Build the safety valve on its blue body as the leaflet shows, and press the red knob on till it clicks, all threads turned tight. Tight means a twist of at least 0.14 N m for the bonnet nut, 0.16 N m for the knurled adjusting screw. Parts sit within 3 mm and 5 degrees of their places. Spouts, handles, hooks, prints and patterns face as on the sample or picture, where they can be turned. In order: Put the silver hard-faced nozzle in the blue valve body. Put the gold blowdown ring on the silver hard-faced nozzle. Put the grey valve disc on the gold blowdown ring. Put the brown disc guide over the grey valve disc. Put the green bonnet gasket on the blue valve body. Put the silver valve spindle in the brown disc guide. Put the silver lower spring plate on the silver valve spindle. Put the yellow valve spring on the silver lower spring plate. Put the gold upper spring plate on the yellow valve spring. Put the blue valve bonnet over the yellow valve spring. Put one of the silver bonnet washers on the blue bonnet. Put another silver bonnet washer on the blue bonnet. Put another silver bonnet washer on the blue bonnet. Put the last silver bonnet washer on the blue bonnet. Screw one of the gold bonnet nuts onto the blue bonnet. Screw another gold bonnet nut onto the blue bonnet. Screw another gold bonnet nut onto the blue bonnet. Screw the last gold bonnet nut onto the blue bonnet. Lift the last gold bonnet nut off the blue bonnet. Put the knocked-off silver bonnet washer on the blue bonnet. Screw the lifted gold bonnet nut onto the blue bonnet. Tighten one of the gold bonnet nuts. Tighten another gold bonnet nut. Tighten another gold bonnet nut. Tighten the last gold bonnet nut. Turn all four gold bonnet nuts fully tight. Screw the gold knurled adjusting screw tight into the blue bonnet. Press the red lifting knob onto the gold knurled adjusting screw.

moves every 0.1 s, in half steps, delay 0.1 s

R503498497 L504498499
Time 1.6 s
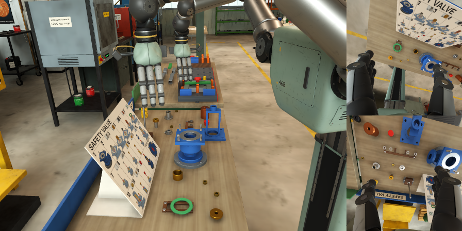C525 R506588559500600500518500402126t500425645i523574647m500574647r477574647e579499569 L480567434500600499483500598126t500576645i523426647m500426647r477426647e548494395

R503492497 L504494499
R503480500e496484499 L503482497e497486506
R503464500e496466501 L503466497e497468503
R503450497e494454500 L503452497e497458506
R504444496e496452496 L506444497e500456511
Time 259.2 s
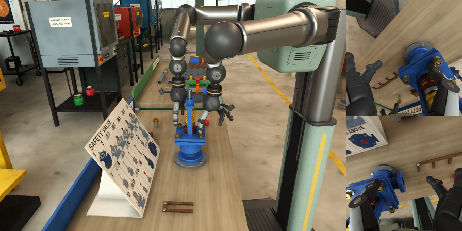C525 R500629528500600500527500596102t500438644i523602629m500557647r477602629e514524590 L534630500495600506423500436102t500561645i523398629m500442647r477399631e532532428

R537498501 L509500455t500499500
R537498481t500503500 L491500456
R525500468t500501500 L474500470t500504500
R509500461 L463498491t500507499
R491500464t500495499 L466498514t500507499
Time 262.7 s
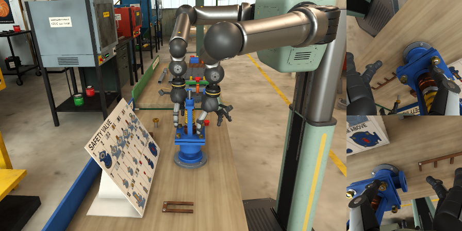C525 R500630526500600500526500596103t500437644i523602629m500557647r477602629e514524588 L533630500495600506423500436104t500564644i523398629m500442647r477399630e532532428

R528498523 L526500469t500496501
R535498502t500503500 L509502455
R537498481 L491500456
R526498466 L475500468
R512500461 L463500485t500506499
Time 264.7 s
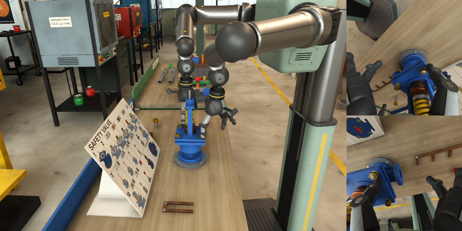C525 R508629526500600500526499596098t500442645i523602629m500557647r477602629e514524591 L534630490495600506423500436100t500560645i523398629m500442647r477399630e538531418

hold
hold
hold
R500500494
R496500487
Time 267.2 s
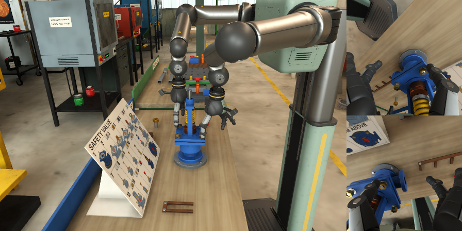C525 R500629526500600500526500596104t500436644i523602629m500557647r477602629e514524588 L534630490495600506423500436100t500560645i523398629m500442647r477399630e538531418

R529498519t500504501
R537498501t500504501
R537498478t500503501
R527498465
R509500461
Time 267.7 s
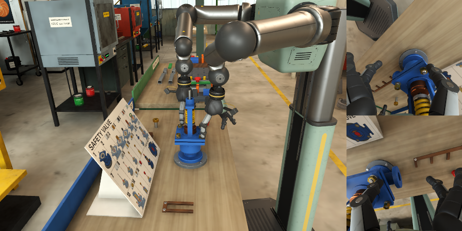C525 R507629527500600500526500596096t500444645i523602629m500557647r477602629e514524592 L535630490495600505423500436100t500560645i523398629m500442647r477399630e538531418

R489500466t500496500
R473498481
R466498499t500497499
R467498521t500498499
R477500536
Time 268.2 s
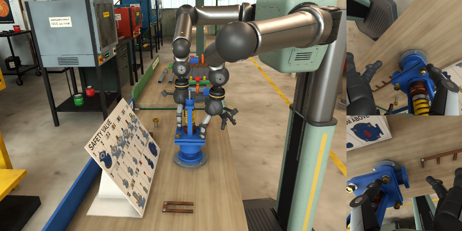C525 R503629522500600500526500597101t500439645i523602629m500557647r477602629e514525585 L535630490495600506423500436100t500560645i523398629m500442647r477399630e538531418

R494500542t500502500
R512500538
R529498522t500504501
R538498505t500504501
R537498481
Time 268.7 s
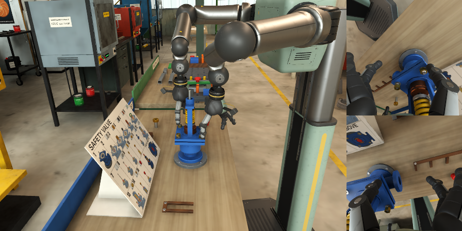C525 R504629530500600500527500596100t500440645i523602629m500557647r477602629e514524593 L534630490495600505423500436100t500560645i523398629m500442647r477399630e538531418

R527498468
R519496468t500499500
R510494479t500496500
R507496490
hold
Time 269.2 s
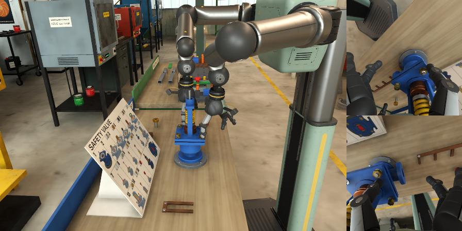C525 R509629524500600501526499596098t500441645i523602629m500557647r477602629e514525588 L535630490495600506423500436100t500560645i523398629m500442647r477399630e538531418

hold
hold
R494500497
R486502494e500496486
R479502490
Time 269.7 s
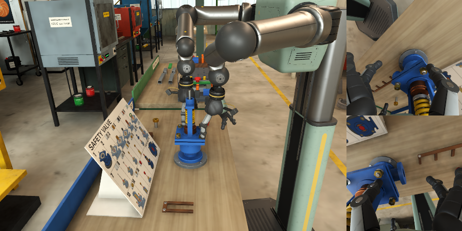C525 R508629523500600500526500596099t500441645i523602629m500557647r477602629e514525588 L535630490495600505423500436100t500560645i523398629m500442647r477399630e538531418

R472500491
R469502508t500500499
R471500525
R482500539
R499500542
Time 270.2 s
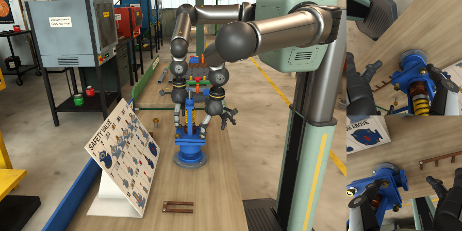C525 R500629524500600500526500597102t500438644i523602629m500557647r477602629e514524587 L535630490495600506423500436100t500560645i523398629m500442647r477399630e538531418

R521498533t500504501
R534496515
R537498492t500501501
R532500475
R519500465t500499500
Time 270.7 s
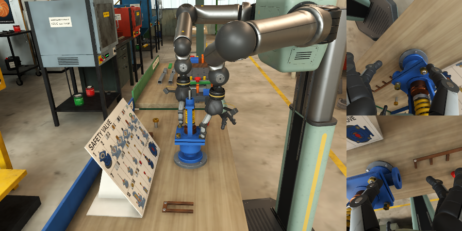C525 R506629529500600500526500596097t500443645i523602629m500557647r477602629e514524593 L535630490495600505423500436100t500560645i523398629m500442647r477399630e538531418

R503500460t500496499
R484500469t500494499
R469498485t500493499
R463498508t500494499
R468500528
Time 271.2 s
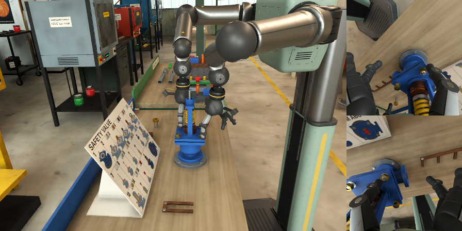C525 R504629521500600500526500597101t500439645i523602629m500557647r477602629e514524585 L535630490495600506423500436100t500560645i523398629m500442647r477399630e538531418

R485500539
R502498540t500502500 L501498504
R521498527 L497500506
R532498513t500504501 L490502510
R536498491 L481502515
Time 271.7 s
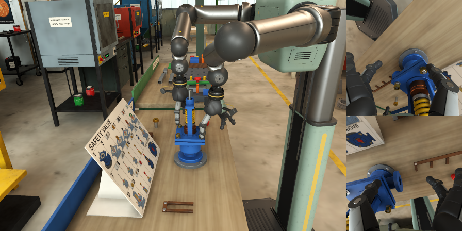C525 R503629530500600500527500596101t500438644i523602629m500557647r477602629e514524593 L534630491495600505423500436100t500560645i523398629m500442647r477399630e538531419

R534498472t500502501 L477500522
R519500462 L485498537
R501500460t500497500 L502500542t500497501
R482500473t500495499 L522500534t500495501
R471498487t500495499 L534500518t500494501
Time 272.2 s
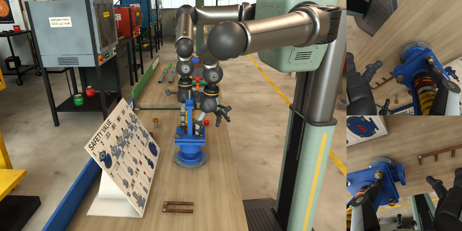C525 R507629523500600500526500597096t500443646i523602629m500557647r477602629e514525588 L531630499495600505423499436103t500563644i523398629m500442647r477399630e533532426

R472496494t500496499 L531498506
R480494497 L520496503t500497501
R492496500 L511494503t500500501
Rt500501500 L506496503t500501500
R501498501
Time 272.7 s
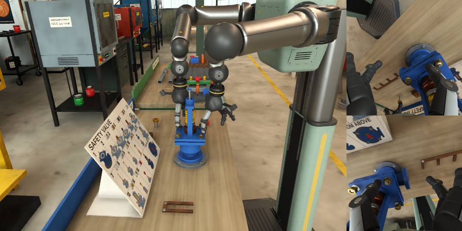C525 R502629521500600500526500597101t500439645i523602629m500557647r477602629e513524585 L536630500495600505423500436098t500558646i523398629m500442647r477399630e532533428

Lt500501499
hold
R501502504
R498504513
R495502527
R494500537e501490530
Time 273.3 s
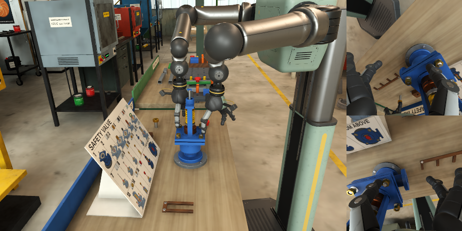C525 R501629523500600500526500597101t500439644i523602629m500557647r477602629e513525586 L536630500495600506423500436099t500559645i523398629m500442647r477399630e532533429

R506500538t500503501
R524500530
R535500508t500503501
R541500485t500504501
R527498468t500501500
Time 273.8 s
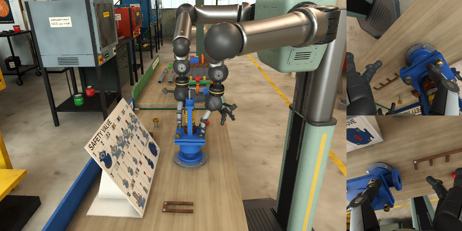C525 R505630529500600500527500596098t500441645i523602629m500557647r477602629e514523593 L536630500495600505423500436100t500559645i523398629m500442647r477399630e532533429

R513498459
R503496463t500496499
R500494475t500494499
hold
Rt500499500
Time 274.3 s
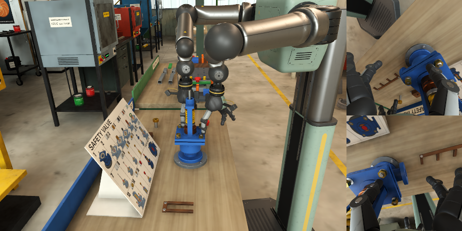C525 R508629521500600500526499597099t500441645i523602629m500557647r477602629e514524586 L536630500495600506423500436100t500559645i523398629m500442647r477399630e532533428

hold
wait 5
R501498501
hold
hold
R503484500500512500500 L504484487500508500500
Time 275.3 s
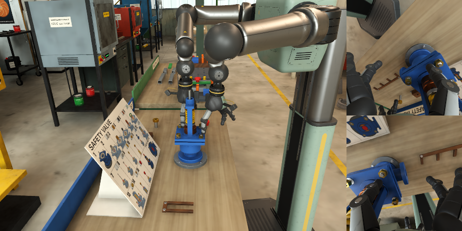C525 R508629521500600500526500596099t500440645i523602629m500557647r477602629e514524585 L536630500495600506423500436100t500559645i523398629m500442647r477399630e532533429

R503470500500526500500 L506470469500518500500
R504462496499546499500 L502464442501540501500e539466431
R507460493499564499500e503472500 L496466421501562501500e558464408
R512460489499576499500e503472497 L482474418503574500500e567470408
R514464486499582499500e503474494 L472480425503580500500e562478429
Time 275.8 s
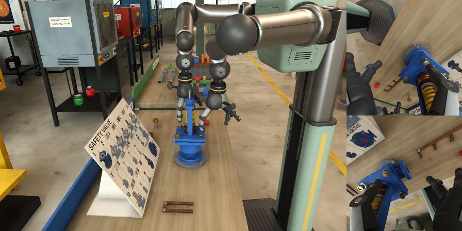C525 R508622521501600499556500583099t500440645i523602629m500557647r477602629e514520587 L536623489496600507408499460100t500559645i523398629m500442647r477399630e540526415

R516472485499584499500e502480493 L456486437503584500500e546486453
R517478483497582500500e500494492 L448492452501582501500e524486476
R520484483496584499500e500490489 L438496465501584501500e504486499
R522490482496584499500e502490484 L432500479503584500500e483488520
R523494478497582500500e499506482 L427504493501582499500e461488543
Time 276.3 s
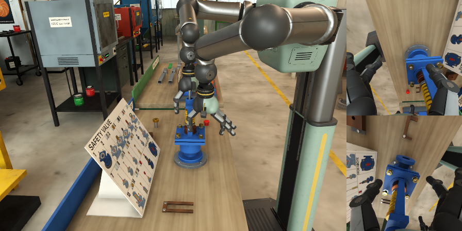C525 R513614515500600496599500512099t500440645i523602629m500557647r477602629e514515584 L521620472505599510409500542100t500559645i523398629m500442647r477399630e549521405

R526498475497582500500e499504476 L422510506501580499500e448492561
R526504475497582500500e501498469 L420518521501576499500e442498573
R527508474497580503500e501510466 L426526530501566501500e442504581
R527512474497570503500e499522467 L449528527500544500500
R529516472497558500500 L471524522500522500500
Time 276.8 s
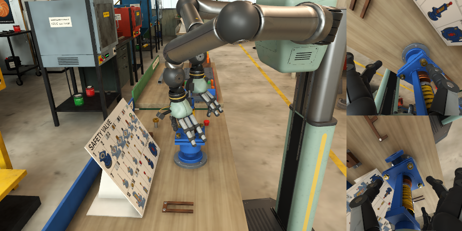C525 R518615508496600495584500446099t500440645i523602629m500557647r477602629e514516578 L502624475512599507452500588100t500559645i523398629m500442647r477399630e537520420

R530528471497536500500 L490514510500508503500
R532538469500514500500 L500504503
R524542476500504500500
R513536487
R506522497
